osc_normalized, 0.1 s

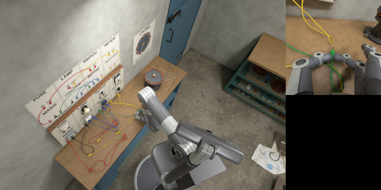R 575 59 846, 85 10 -52, 21 -97 16, 4, tips 0 -17 160, 30 94 176, 0 11 161, -30 95 176. Base. Camera -119 443 2381, 47 -26 -85, -38 -92 7

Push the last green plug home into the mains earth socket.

[-0.032, 0.025, 0.033, 0.026, -0.001, 0.046, 1.00, 0.000, -0.023, 0.017, 0.000, -0.008, 0.007, 0.000, 0.022, 0.022, 0.000, -0.016, 0.008, 0.000, 0.000, 0.000]
